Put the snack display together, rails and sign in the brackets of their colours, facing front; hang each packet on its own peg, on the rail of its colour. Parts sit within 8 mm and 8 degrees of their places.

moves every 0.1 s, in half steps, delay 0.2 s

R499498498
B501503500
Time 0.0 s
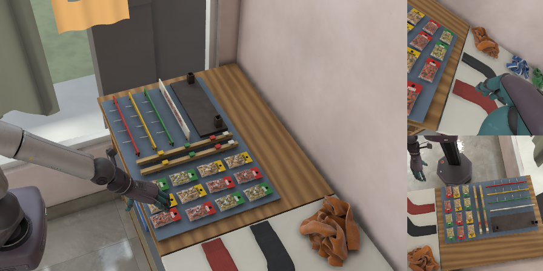C546 R464808472500600500598500519096t515488623i521606624m504606625r487607622l472604602e369702450

B503510500
B507520500
R499500504 B510530500
B513540500
B516548500
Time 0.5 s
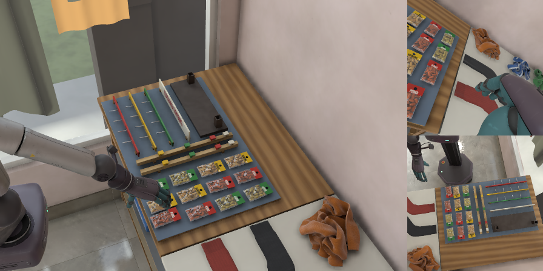C546 R465807477500600500598500519096t515488623i521606624m504606625r487607622l472604602e369702453

B519555500
B520560499
B521565499
B522567500
B523568500
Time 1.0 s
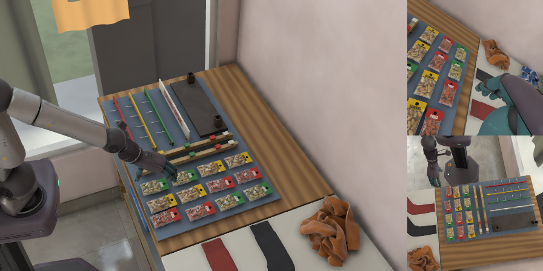C546 R469808505500600500598500519096t515488623i521606624m504606625r487607622l472604602e373702479

B523567500
B522566499
B520562500
B519556500
B517549500
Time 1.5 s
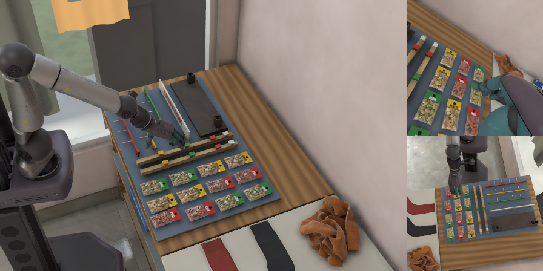C546 R474808541500600500598500519096t515488623i521606624m504606625r487607622l472604602e378702515

B514542499
B511533500
B508524500
B504513500
hold
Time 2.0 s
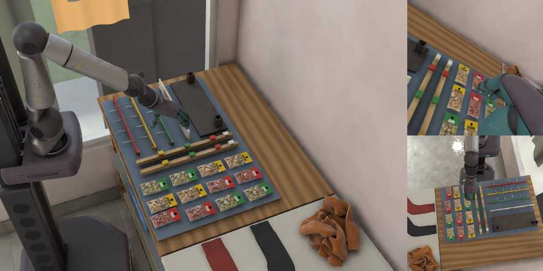C546 R477808565500600500598500519096t515488623i521606624m504606625r487607622l472604602e381702541

hold
hold
hold
hold
hold
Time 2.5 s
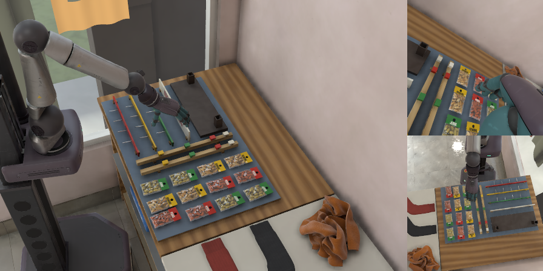C546 R477808566500600500598500518096t515488623i521606624m504606625r487607622l472604602e382702544

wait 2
Rm500499500
Ri498500500m500488501r500494501l500499500
Ri496500500m500457488r500467498l502482507
Ri495500500m502443464r502439474l505451500
Rm502458455r502446453l507438474
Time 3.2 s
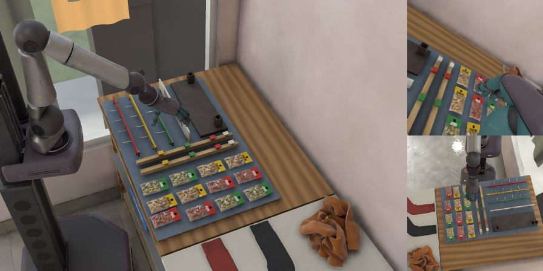C546 R477808566500600500598500519096t515488623i521606624m504603626r487605622l472604602e382702544

Ri498500500m502482467r504472453l505458452
Rl503486463
Rm500498493l500502483
Rm500500496l500501496
R502504501t500510501i500490501r500501496l501500497
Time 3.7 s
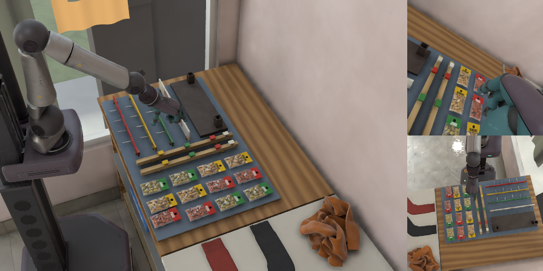C546 R477808566500600500598500519072t515488623i515605624m506544579r490540571l478538565e382702544

R509516504502496499500t500512501i500489501
R520538511502494499500t500514501i500486501
R532566519504490499500t500512500i500487500
R543592526502488501500t500513500i500487500
R552614528501484502500t500512500i500489500
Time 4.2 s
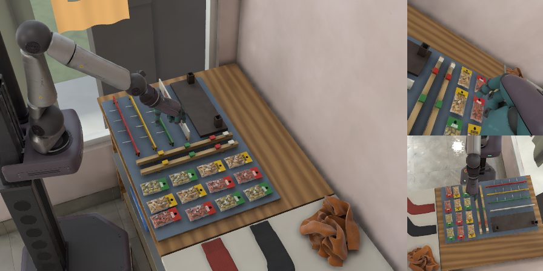C546 R478810567500600500598500520053t515500624i515593625m506544575r490540566l479539560e385702543

R558626532499482504500t500507500i500494500m500500499l500501499
R560632532497480503500t500501500
R558628532496482501500t500502500
R551618526499484498500t500508499i500490499m500500499r500500499l500500499
R539598519499488496500t500502500i500499500m500500501r500499500l500499500
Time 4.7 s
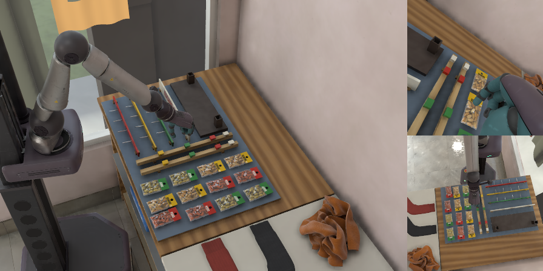C546 R489832573498600501595502531032t515514624i515578625m506544574r490540566l479539559e413711543

R524574511502492494500m500500501r500500501
R511548505r500500501l500500501
R503526503
hold
hold
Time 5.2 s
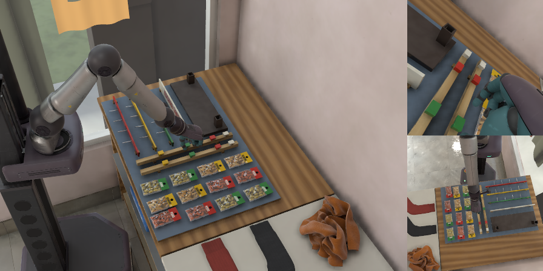C546 R497852577499600500592501539028t515517624i515576625m506544575r490540566l478539559e432724546

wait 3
R499498498
R497496497
hold
hold
R499498498
hold
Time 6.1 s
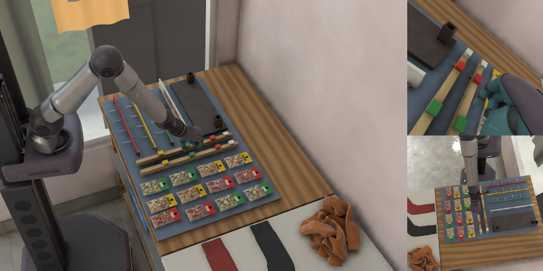C546 R497853577500600500592500539029t515516624i515577625m506544575r490540566l478539560e432725546

hold
R497518497t500506500i500496500
R497538497
R497552497t500506500i500496500
R498552499t500505500i499496500
R498536499t500504500i499496500
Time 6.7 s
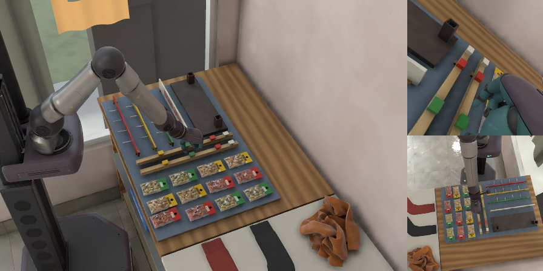C546 R497857577500600500592500539022t515521625i516573625m506544575r490540566l478539560e434726546

Rt500504500i500495500
Rt500505500i500495500
Rt500505500i500495500
Rt500505500i500495500
Rt500505500i500495500
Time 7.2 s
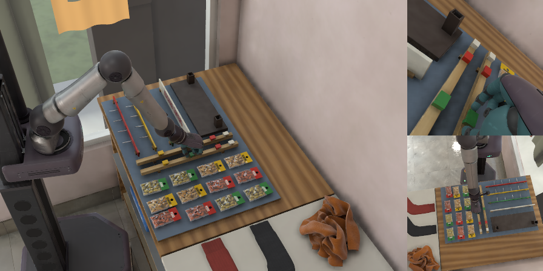C546 R497862577500600500592500539013t515527625i515568625m506544574r490540566l478539560e438731548

Rt500506500i501494500
Rt500502499i500498499
Rt500507498i501493498m500500499r500500499l501500499
Rt501513496i502487496m500500497r500500497l501500497
Rt501517495i502484495
Rm500500497r500500497l501500497
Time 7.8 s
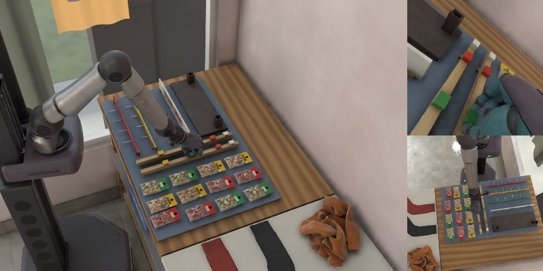C546 R497862577500600500592500539008t515531625i515564625m506544574r490540566l479539559e438731548

R498496499m500500497r500500497
R498492499i503484495m500500497r500500497l501500498
R498478499m500500497r500500497l500500498
R500458500
R503432505500502494500t502517495i502485495m500500497r500501497l500500498
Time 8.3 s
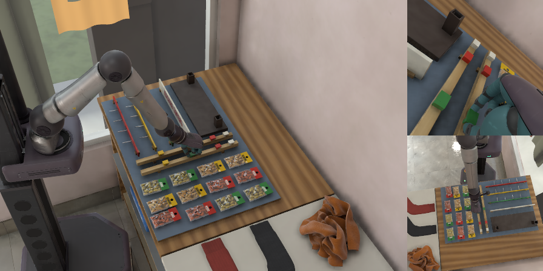C546 R497862577500600500592500539007t515532625i516563625m506544569r490540561l479539555e438731548

R505408514500504484500
R510388532502506468500t503517495m500500497r500501498l500501498
R516378548507508452500
R524376558510506439500m500501497r500501499l500501499
R529380562514504433500
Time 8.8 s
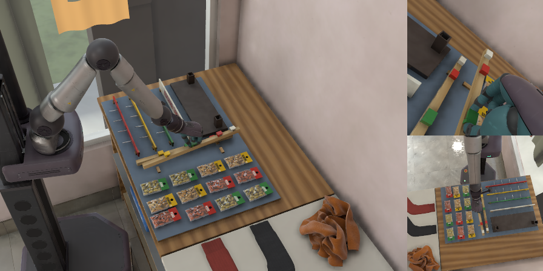C546 R498846580511599501593490537007t515532625i516563625m506544565r490541558l479540552e429722551

R531386562517500430500
R533392563518496430500r499501499l500501499
R531396562521494429500
R531400564523492428500
R530406566528490427500
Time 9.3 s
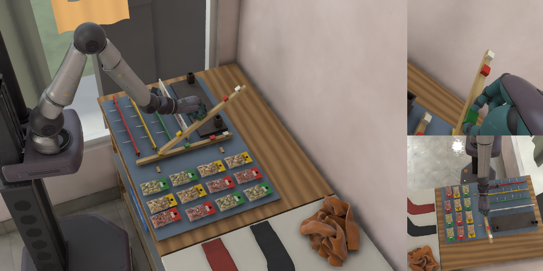C546 R506822594555583511577445532007t515532625i516563625m506545563r490542556l478541551e418716563

R529414570530488427500
R530426572534488428500
R530438574535488429500
R526456573539488432500
R523474568537490437500
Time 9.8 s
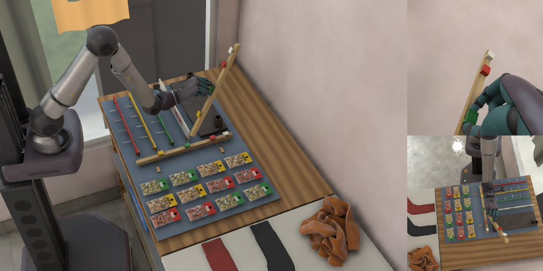C546 R514802609586543528538410521007t515532625i516563625m506545563r490542556l478541551e426723570

R515496552531492452500
R510510534523494469500
R504512518513496483500
hold
hold
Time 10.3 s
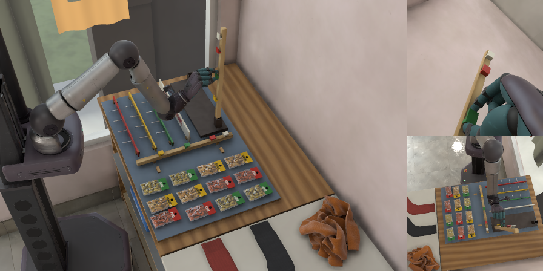C546 R519797621592503538502400501007t515532625i516563625m506545563r490542556l478541551e440743579

Rt504516494r500501499
hold
hold
R494508498500494500500
R491518502500490500500t500516495
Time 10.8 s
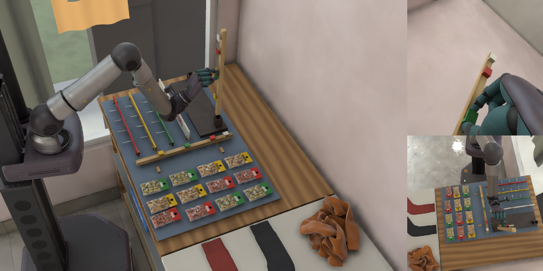C546 R519798622592500539500400500007t517532624i516563625m506545563r490543556l478542551e442746580

R491520502500490500500
R494516500
R496514499
R499514498
R499510498
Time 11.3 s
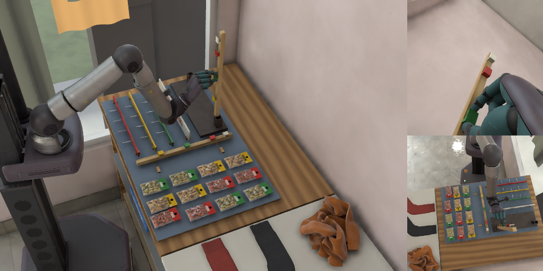C546 R518801623590500543500400500007t517532624i516563625m506545563r490543556l478542551e443748580

hold
hold
hold
R499492498t501513496
R499484498
R499482498
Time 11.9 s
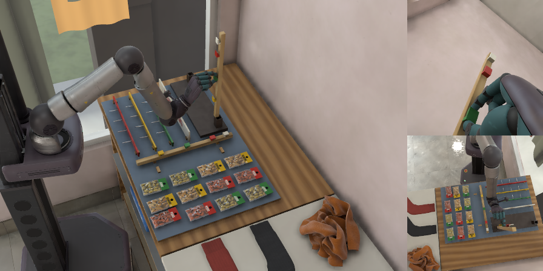C546 R518802623590500544500400500006t516534624i516565626m506545563r490543556l478542551e444750580

hold
hold
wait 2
R504498491
R510500484
R511504482
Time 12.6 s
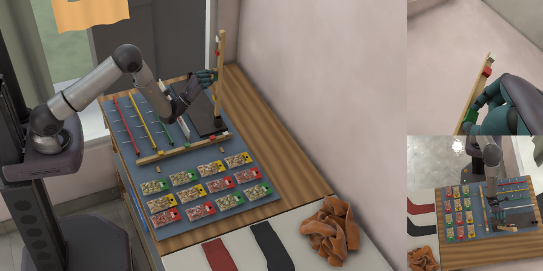C546 R518800623590500543500400500007t516533624i516563626m506545562r490543556l478542551e443748580

R507506489
R502510494
R499512498
hold
R499504498
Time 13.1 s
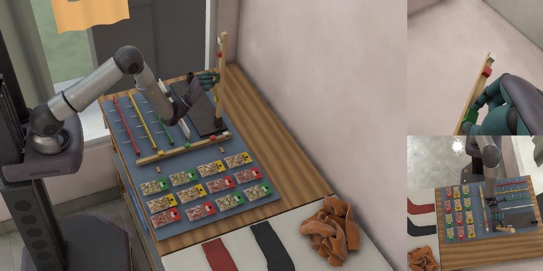C546 R520801621590500544500400500007t516533624i516563626m506545562r490543556l478542551e444749579

hold
hold
R497514497501500498500
R492528498499498496500
R492540500
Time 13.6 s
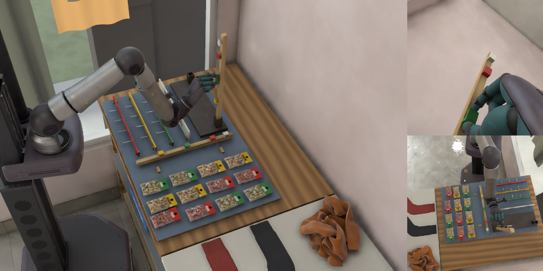C546 R520803621590500543500400500007t516533624i516563626m506545562r490543556l478542551e444750579

R494550500
R496554501t500510497i503480494
R496554499
R499552498
R499546498
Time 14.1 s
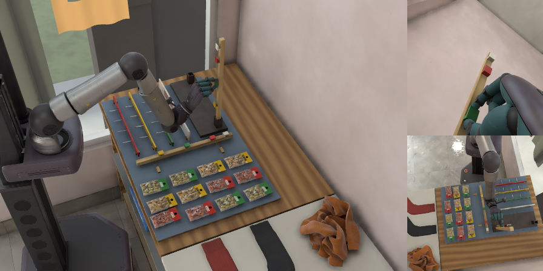C546 R519810621590498544498400500005t516536624i515567626m506545562r490543556l478542551e447756581

R499534498
hold
R499512498498500501500
Rt500507497
Rt500506498
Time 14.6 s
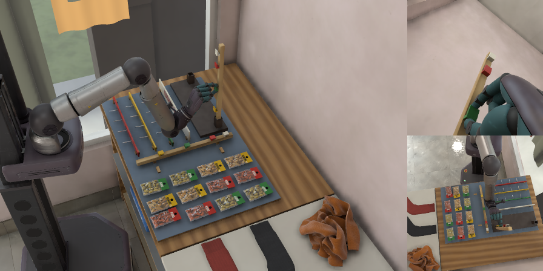C546 R519816621590497544497400500004t516537623i516568626m506545562r490543556l478542551e449763582

hold
R491506496t500503499i501488497
R480498490t500501500i500499500
R464494480498500506500t500498500i500502500
R448494472496502509500t500495500i500502499
R445498465489504524500t500486501i501507499m500499503r500499502l500499501
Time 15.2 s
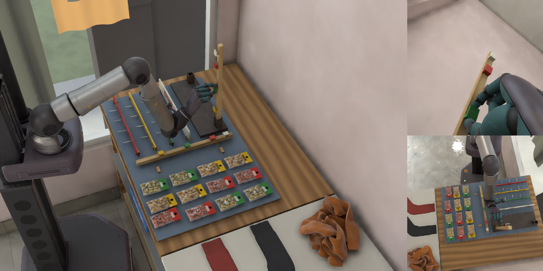C546 R517816621590499544498400501006t516537623i515571627m506545562r490543556l478542551e448762582

R453506465482506543500t499482501i500508499m500499507r500498506l501498505
R468514467476510560500i500505500m500498507r500499504l500499504
R473522468471512569500t499492500m500500506r500497504l501498504
R476528467469514570500i500499500m500500505r500498504l501499504
R476532465469514570500t500498500l501500504
